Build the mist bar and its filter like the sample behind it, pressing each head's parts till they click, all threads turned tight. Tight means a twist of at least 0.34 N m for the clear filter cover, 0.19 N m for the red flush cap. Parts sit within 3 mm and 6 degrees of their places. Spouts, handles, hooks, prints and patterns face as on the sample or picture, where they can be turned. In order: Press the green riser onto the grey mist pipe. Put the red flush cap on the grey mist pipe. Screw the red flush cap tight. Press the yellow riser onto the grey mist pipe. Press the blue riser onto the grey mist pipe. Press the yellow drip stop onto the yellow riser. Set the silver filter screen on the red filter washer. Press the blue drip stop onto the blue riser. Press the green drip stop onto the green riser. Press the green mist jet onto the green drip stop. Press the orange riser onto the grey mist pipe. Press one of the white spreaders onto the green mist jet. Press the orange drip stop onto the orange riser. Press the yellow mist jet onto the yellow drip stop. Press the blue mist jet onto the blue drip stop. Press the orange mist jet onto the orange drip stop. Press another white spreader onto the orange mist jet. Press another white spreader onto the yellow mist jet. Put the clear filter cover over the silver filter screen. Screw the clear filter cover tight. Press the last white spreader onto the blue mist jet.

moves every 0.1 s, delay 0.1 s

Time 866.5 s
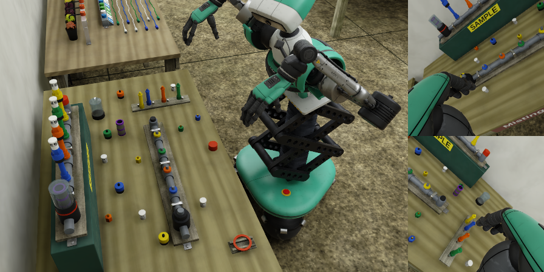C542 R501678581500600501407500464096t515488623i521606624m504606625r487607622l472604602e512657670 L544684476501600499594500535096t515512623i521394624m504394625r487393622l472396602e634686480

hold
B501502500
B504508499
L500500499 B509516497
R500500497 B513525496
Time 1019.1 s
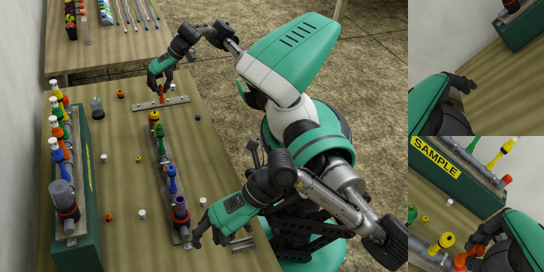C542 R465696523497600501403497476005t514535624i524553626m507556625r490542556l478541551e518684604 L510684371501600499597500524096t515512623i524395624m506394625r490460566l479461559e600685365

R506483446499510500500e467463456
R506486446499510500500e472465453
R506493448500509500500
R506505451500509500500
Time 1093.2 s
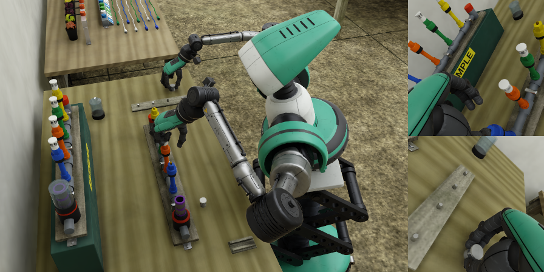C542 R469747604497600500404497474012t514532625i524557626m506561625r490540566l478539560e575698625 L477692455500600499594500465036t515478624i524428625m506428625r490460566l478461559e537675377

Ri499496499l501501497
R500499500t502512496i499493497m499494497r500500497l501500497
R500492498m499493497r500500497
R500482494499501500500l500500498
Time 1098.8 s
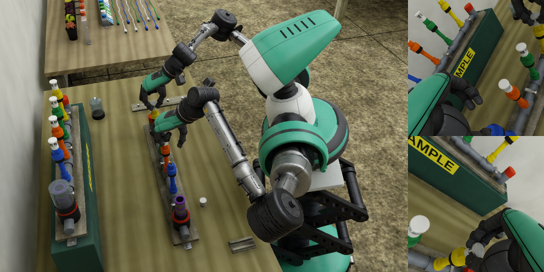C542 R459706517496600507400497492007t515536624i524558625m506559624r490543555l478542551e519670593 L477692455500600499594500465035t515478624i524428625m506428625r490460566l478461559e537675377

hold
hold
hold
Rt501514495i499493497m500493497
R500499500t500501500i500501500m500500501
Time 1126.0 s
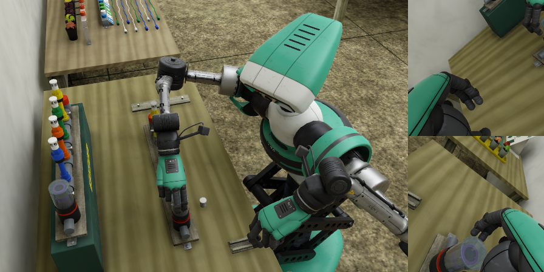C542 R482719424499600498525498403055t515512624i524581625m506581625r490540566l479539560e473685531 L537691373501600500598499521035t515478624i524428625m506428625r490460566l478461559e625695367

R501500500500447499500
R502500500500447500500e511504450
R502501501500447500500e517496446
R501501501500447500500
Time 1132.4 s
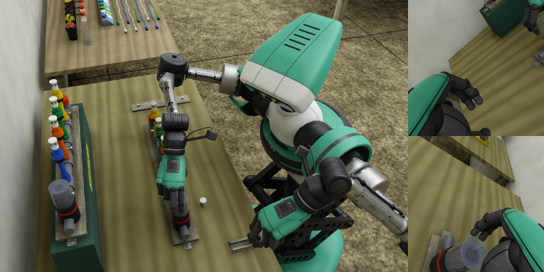C542 R482719424498600498503498400055t515512624i524582626m506582625r490540566l479539560e474682533 L537691373501600500598499521035t515478624i524428625m506428625r490460566l478461559e625695367

R501500500500447499500e501520467
R501500500500447500500
R502500500500447500500
R502501500500447500500e516497447
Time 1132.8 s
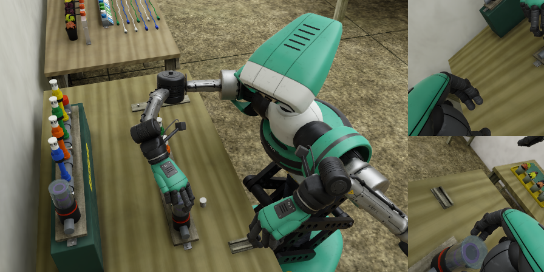C542 R482719424502600498571498429055t515512624i524582626m506582625r490540566l479539560e474691520 L536691373501600500598499521035t515478624i524428625m506428625r490460566l478461559e625694367

R501501500500447500500
R500500501500448500500
R501500501501463500500
R502499501501483501500
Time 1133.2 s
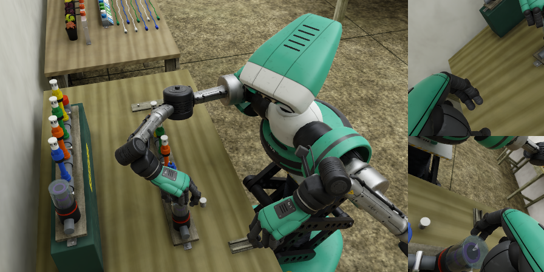C542 R482719424504600499600496497055t515512624i524582626m506582625r490540566l479539560e482690497 L536691373501600500598499521035t515478624i524428625m506428625r490460566l478461559e625695367

hold
hold
hold
hold
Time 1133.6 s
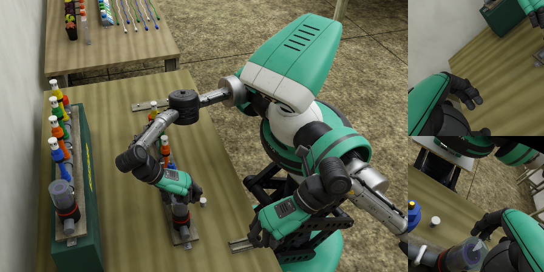C542 R482719425504600500599496512055t515512624i524582626m506582625r490540566l479539560e485689492 L536691373501600500598499521035t515478624i524428625m506428625r490460566l478461559e625695367

R500500500t500504500i500496499m500496500
R500500500t500505500i500495499m500495500
R500501500500501500500t500505500i500495500
R500501500500502500500t500504500i500495500m500495500
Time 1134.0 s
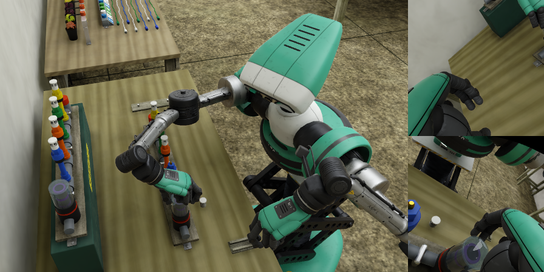C542 R482719425503600501599497512050t515514624i524579625m506579625r490540566l479539560e485689492 L537691373501600500598499521035t515478624i524428625m506428625r490460566l478461559e625695367

Rt500499500i500496500m500496500
R500500500500504500500i500495500m500496500
R500500499500522500500i500501500m500496500e485501524
R499500499500541500500i500501500m500495500
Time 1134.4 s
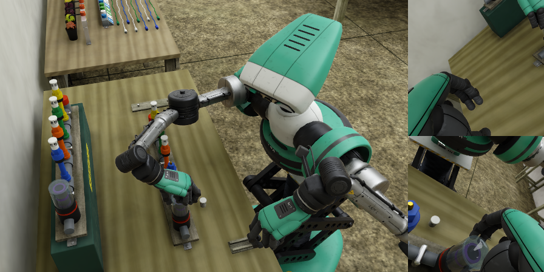C542 R482720424503600501600497509045t515514624i524574625m506574625r490540566l479539560e484689493 L537691373501600500598499521035t515478624i524428625m506428625r490460566l478461559e625695367

R498499501500551500500e473503557
R498499501499553500500t500511499i499494499m500496499r500501499l500500499
R499499501499553500500t501522496i499488498m500491497r500500497l500500497
R499499500499553500500t502530493i498484497m500487495l501500497e491490549
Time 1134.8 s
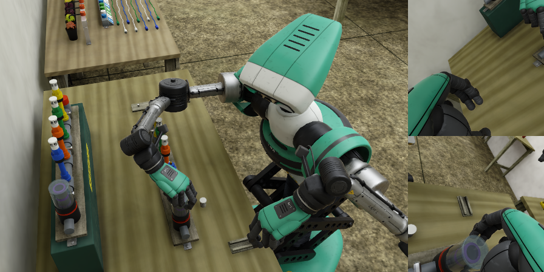C542 R482720424502600499584498446044t515515624i524575625m506573626r490540566l479539560e475690513 L537691373501600500598499521035t515478624i524428625m506428625r490460566l478461559e625695367

R499498500499553500500m500487495r500500497
R500498500499553500500t503529493i498484497m499485495r500500497l501501497e502472534
R500498500499552500500
R500498500499551500500r500500497
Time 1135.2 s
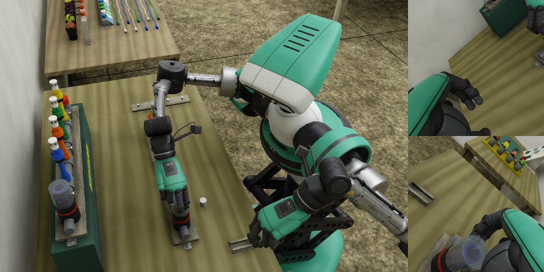C542 R482720424500600498524498403040t515517624i523573625m506572625r490540562l479539556e473683531 L536691373501600500598499521035t515478624i524428625m506428625r490460566l478461559e625695367

R500498500499550500500t503530492m500487495r500500497l500500498
R500498499499550500500e513466486
R500498499499551500500i499486496r500501497l500500498
R501498499500552500500
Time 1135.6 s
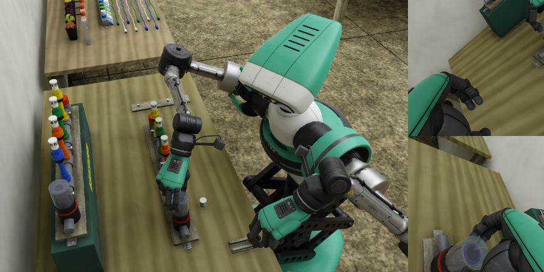C542 R482720425498600498446497416040t514516624i523572625m506571625r491540559l479540553e479667529 L536691373501600500598499521035t515478624i524428625m506428625r490460566l478461559e625694367

R501499498500553500500e519478457
R500498498500554500500r499501499l500501499
R501498499500554501500
R501498499501553501500t508531492m500487496r499501499e523495452
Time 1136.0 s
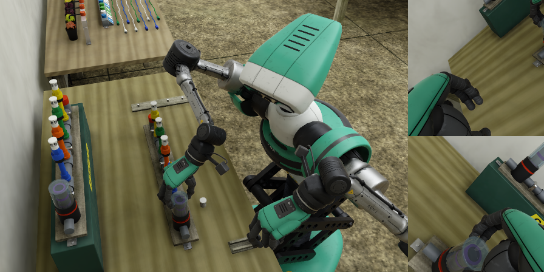C542 R481720425497600499403497476040t512516624i524571625m506571625r490541557l479541552e486660511 L537691373501600500598499521035t515478624i524428625m506428625r490460566l478461559e625695367

R501499499501553500500
R501498499501553500500e518515454
R500499499501553500500t509531492i498487497r500502499l500501499
R500500499501552500500e525510462
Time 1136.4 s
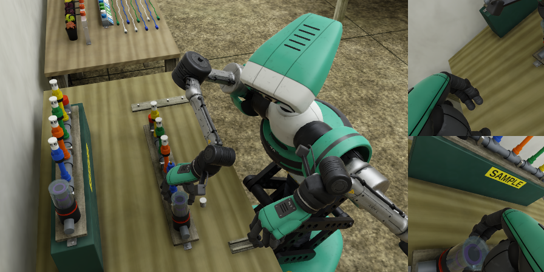C542 R482720425497600502408496540040t512517624i524572625m506572625r490542556l478541552e492662497 L537691373501600500598499521035t515478624i524428625m506428625r490460566l478461559e625695367

R500499499501537500500e524500474
R500498498500516500500
hold
hold
